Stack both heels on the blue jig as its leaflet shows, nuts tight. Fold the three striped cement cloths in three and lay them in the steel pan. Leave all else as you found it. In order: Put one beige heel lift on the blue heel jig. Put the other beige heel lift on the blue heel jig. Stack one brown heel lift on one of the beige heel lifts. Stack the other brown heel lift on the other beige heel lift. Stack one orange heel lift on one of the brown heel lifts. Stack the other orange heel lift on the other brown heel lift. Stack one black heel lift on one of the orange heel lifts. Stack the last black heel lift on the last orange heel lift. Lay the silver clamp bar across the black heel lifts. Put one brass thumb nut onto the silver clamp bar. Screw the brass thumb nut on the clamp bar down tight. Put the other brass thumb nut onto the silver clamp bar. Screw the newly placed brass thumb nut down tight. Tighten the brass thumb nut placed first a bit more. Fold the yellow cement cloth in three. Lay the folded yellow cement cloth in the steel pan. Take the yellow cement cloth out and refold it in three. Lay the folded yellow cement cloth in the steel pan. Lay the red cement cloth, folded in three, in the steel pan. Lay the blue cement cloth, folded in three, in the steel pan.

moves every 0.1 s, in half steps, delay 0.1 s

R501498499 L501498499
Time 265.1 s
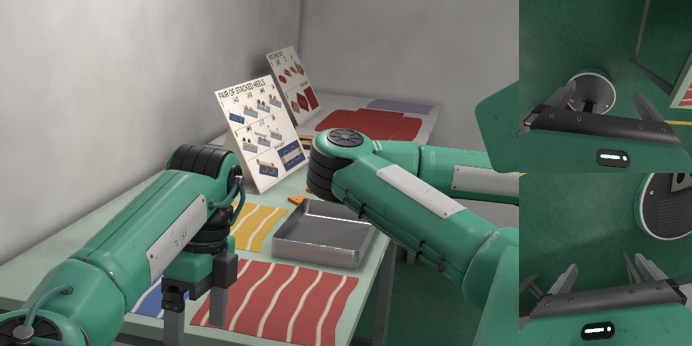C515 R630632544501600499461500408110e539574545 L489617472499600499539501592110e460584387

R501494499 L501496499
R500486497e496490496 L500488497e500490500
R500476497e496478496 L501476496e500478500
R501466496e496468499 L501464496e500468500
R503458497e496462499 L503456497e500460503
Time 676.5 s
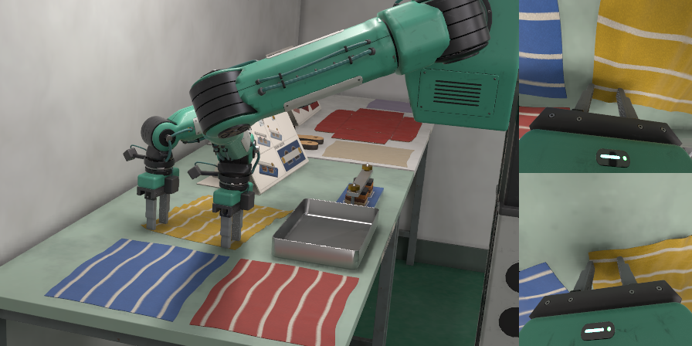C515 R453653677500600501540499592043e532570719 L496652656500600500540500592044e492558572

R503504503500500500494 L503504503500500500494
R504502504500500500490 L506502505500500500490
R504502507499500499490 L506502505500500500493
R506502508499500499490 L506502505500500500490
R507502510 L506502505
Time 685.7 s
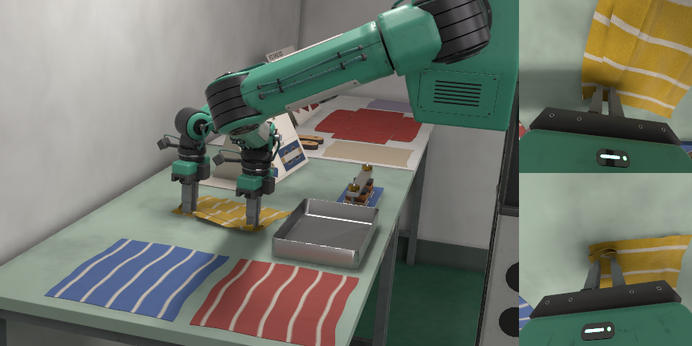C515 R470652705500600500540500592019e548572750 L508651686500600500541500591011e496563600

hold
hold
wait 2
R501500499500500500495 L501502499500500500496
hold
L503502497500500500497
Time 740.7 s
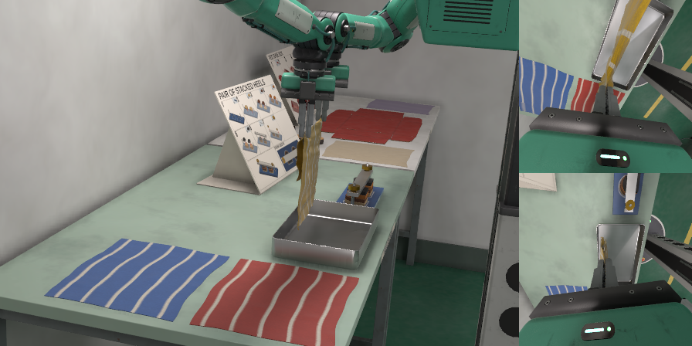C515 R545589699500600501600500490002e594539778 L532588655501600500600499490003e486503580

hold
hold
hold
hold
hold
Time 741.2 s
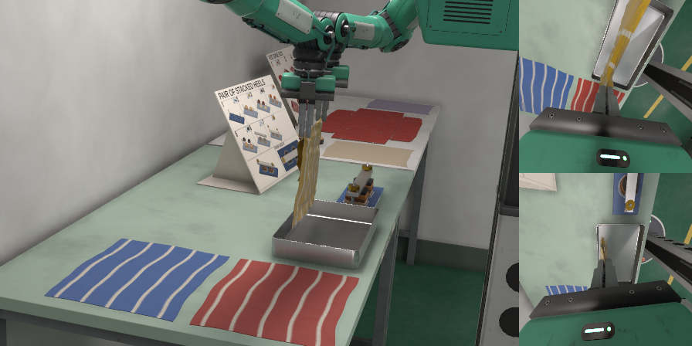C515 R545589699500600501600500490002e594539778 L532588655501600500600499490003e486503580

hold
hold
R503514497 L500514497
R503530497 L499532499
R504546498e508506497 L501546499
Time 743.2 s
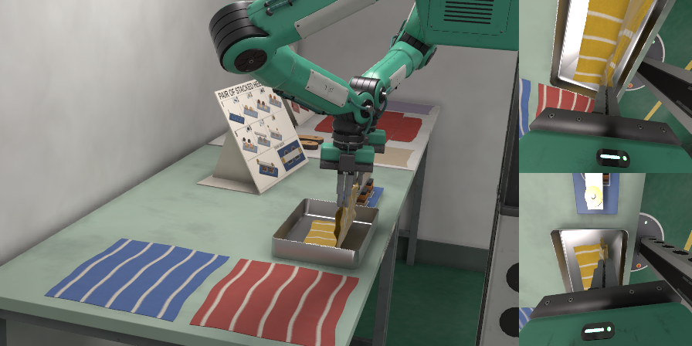C515 R570625692500600500600500490002e611549773 L556624648501600501600499490003e497532585

R514512494 L515512493
hold
R501498499
hold
hold
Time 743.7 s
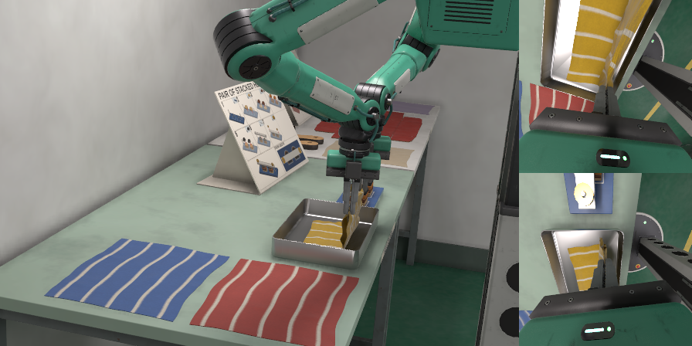C515 R573627691500600500600500490002e613550772 L558627647501600501600499490003e499535586

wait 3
R494502500 L494502500
R487506502 L487506502
R482510505 L480510503
R478512506 L476514505
R473518508 L472518506
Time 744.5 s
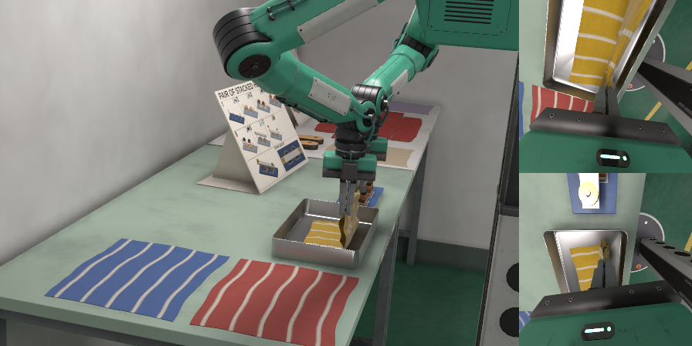C515 R570629692500600500600500490002e612550772 L556628648501600501600499490003e499534586

R472522506 L472524506
R471524508 L472526506
R472526509e480504495 L472526506
R471530508e479504494 L472530506
R472532506 L472532506
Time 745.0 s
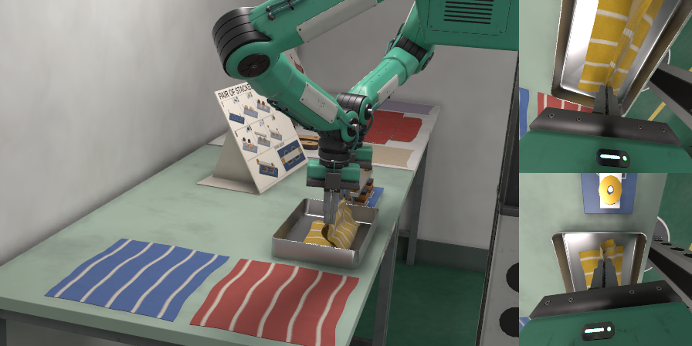C515 R562636695500600500600500490002e607552770 L547636651501600500600499490003e499534586

R473532508 L473532505
R475530509 L473532505
R478528506 L479532505
R483528503 L483530503
R489524503 L487524502500502503500
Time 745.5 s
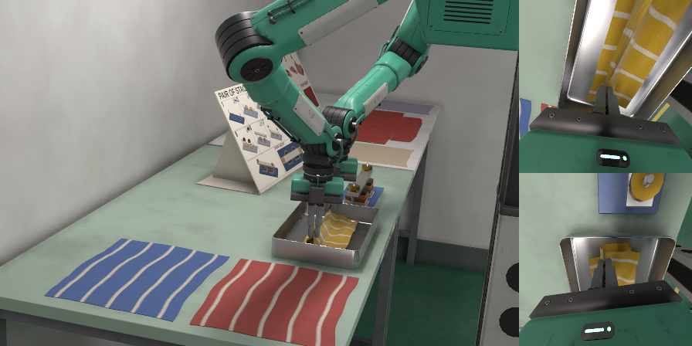C515 R554645697500600500600500490002e604554767 L540645653501600500600499490003e501537588

R493518502 L492516500
R497508500 L496508499
R500502500
hold
hold
R503500500500502500510 L501500499500500500510
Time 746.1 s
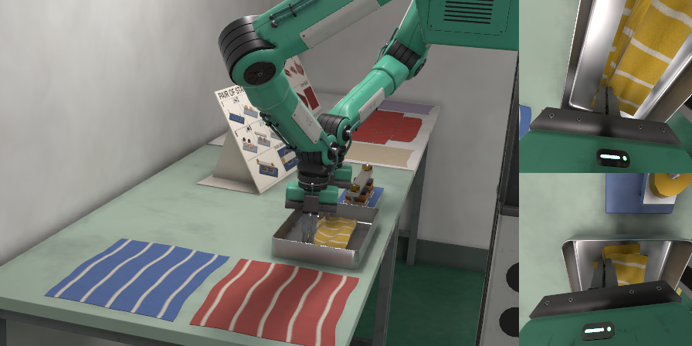C515 R553648697500600500600500490002e603555766 L539648653500600500599500489003e501538589

R503500500500502500507 L501498499500500500507
hold
hold
R501498496500500500511 L501498499500500500512
hold
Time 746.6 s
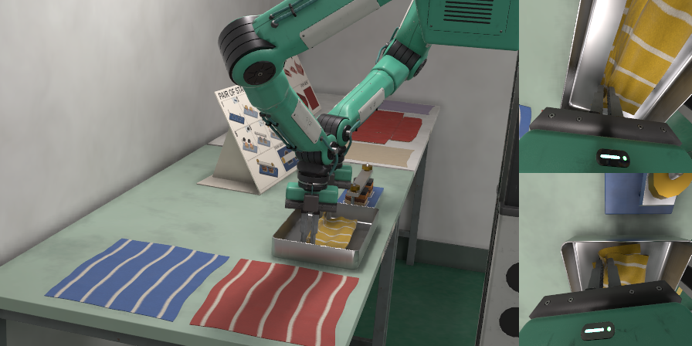C515 R553648698500600500599500490009e604555766 L539648653500600500599500490009e501538589

R501498499
hold
R501496499501500501510 L503498497500500500509
hold
hold
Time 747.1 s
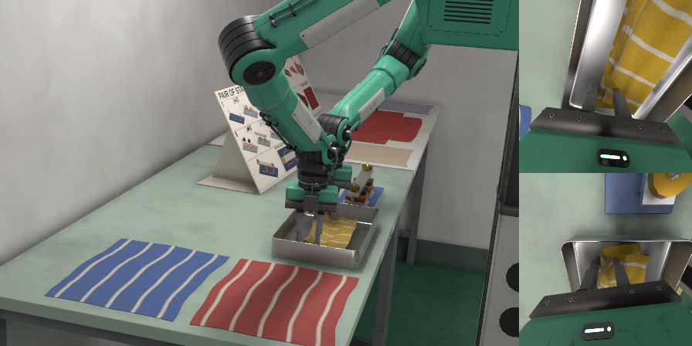C515 R553648697500600500599500490030e604555766 L539648653500600500599500489030e501537589

hold
R503486497 L503486497
R506472497500500500493 L506472497500500500494
R507468496e496488513 L506468497
R507472496500500500481 L506472497500500500480
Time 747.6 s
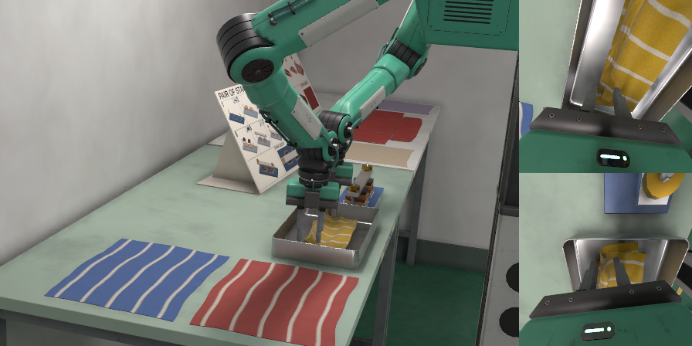C515 R553645697500600500599500490027e604554767 L539645653500600500599500489029e500536588

R506482497 L506482497
R506492497500500500494 L507494496500500500493
R503506497 L503506497
R497516500 L499516499
R493522502 L493522502
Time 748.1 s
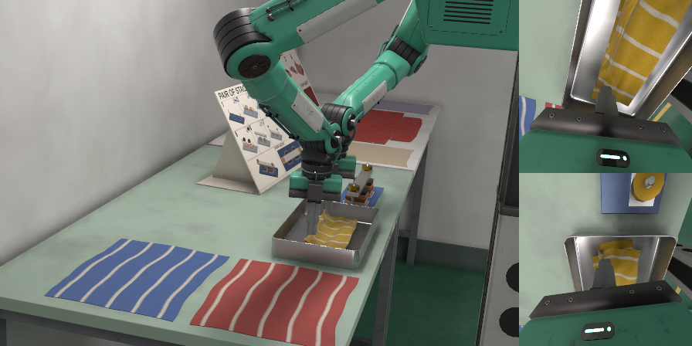C515 R554643697500600500599500490000e604553768 L540642653500600500599500490000e500535588

R489524503 L489524503
R486522503 L486522503
R486516503 L487518502
R489510500 L490510502
R494502500 L492502500
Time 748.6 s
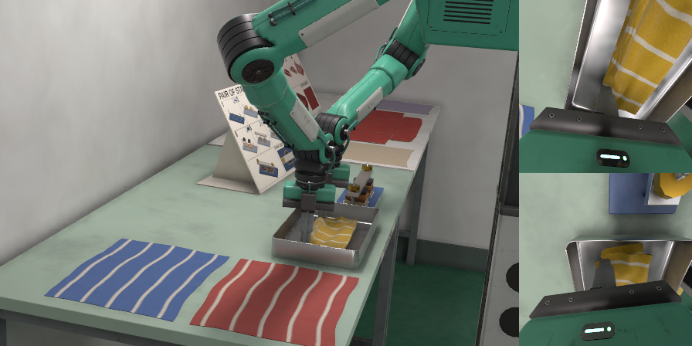C515 R551649698500600500599500490000e602555766 L537648654500600500599500490000e501537589

R499478499 L496480499
R501456499 L500458497e487482485
R501450499 L501448499e484476485
R500454497 L501454499
R500472497 L501472499
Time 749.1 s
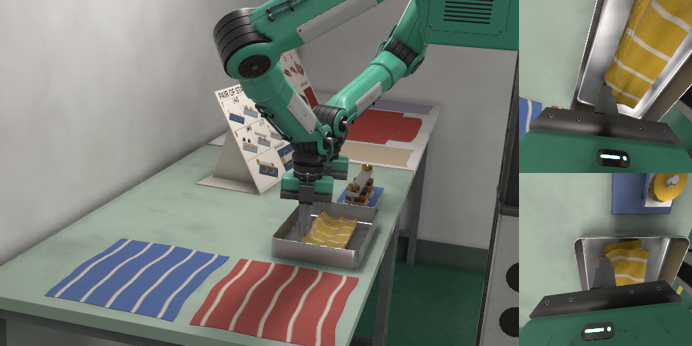C515 R550641698500600500599500490000e602552769 L536640654500600500599500489000e498532587

hold
R501498499
hold
R501498499500498500510 L501498499500498500510
R501498496500490500506 L503498500500490500506
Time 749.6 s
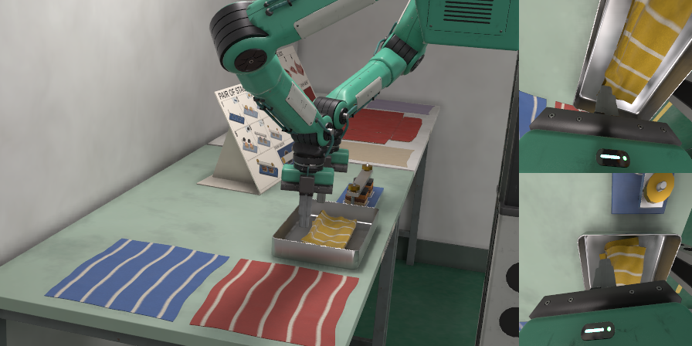C515 R550638698500600500600500490009e602552769 L536638654500600500599500490006e498532587

R503496494500480500500e483494503 L506496500500480500503
R503494491500472500503 L506496500500472500500
R503494491500468500508 L504496501500466500503
R504496490501466499500 L506496500500466500500
R503496491501464499504 L507496501501466501504
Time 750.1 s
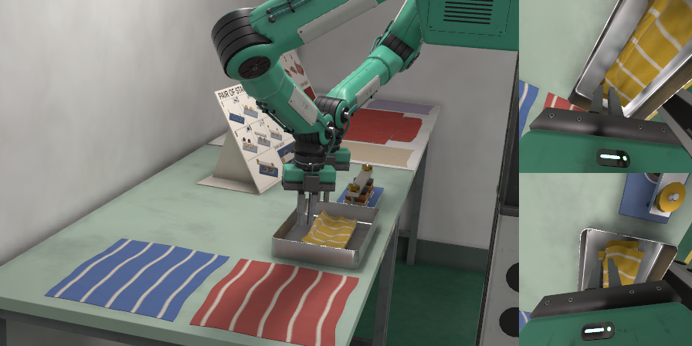C515 R550638697500600500599500516010e599550770 L537637655500600500599500516010e499535584

R503494491500464500500 L506494500501466501500
R503494491500466500504 L506494500500464500504
R503494491500466500500e477488503 L507496501500466500500
R503496491500466500505 L507496501500466500505
R501498493500466500500 L506496503501466499500
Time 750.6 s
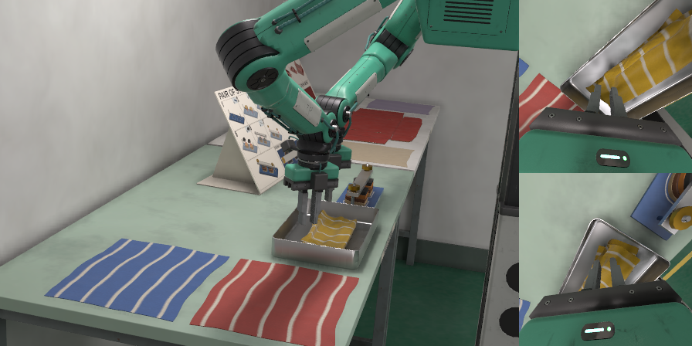C515 R551637695500600500589500547023e594548771 L538636655500600500589500546023e502539581

R503498491500466500506 L506498500500466500506
R503500491500466500500 L506502500500466500500
R503502491500466500507 L507504501500466500507
R504504493500464500500 L504504501500464500500
R503504491500466500506e477492498 L506504500500464500507
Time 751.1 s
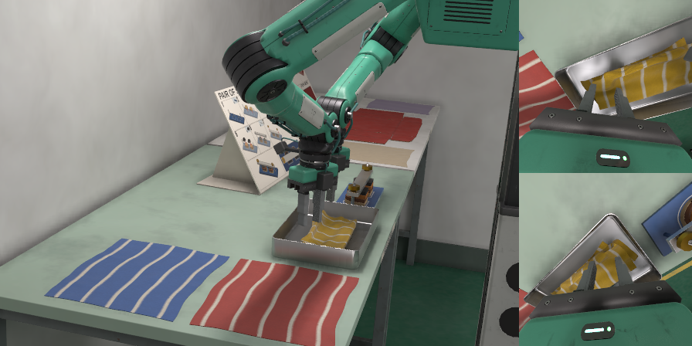C515 R551637693500600500569500572036e590547771 L539637656500600500569500572036e505544578

R503506491501466499500 L507506501500466500500
R503504491501466499507 L506506503500466500506
R503504491500466500500 L504504501501466501500
R503504491500466500506 L506504500501466501506
R503506491500468500500 L507506501500468500500
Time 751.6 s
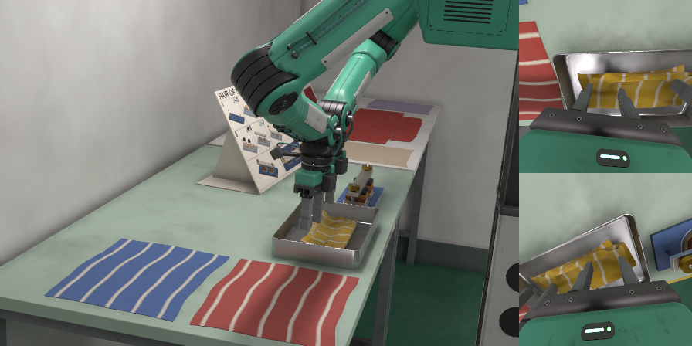C515 R551639692500600500542500591055e585545770 L540639657500600500542500591055e510549576

R501510493500472500500 L504510501500472500500
R501522496500482500500 L503522500500482500500
R499532499500492500500e488506489 L500532500
R494534500 L493536502500498500500
R487528505 L489530503
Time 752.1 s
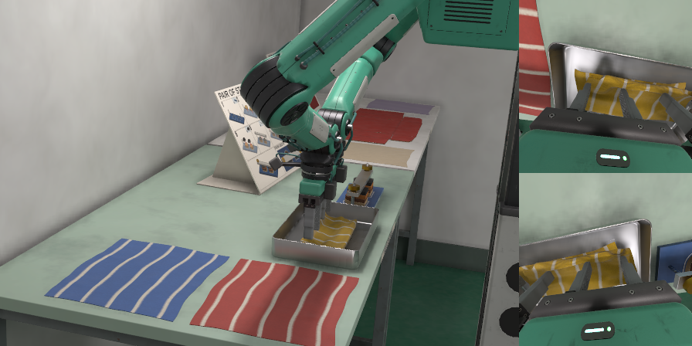C515 R551646691500600500529500596055e582547767 L540645658501600500529500596055e514553577

R489522503 L487522502
R490516502 L490514502
R494510500 L494510500
R496506502 L497508500
R499504499 L499504499
